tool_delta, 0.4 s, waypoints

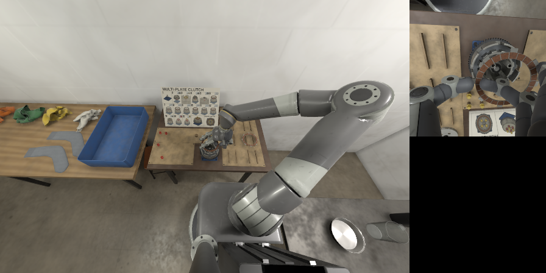R 84 749 427, -11 99 0, -99 -11 4, 8, tips 0 -19 157, 30 107 170, 0 13 160, -30 108 170. Camera 874, 0 84 55, 100 0 0

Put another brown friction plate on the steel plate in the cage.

R500499503500500500492t500502499i500498501m500497498r500497502
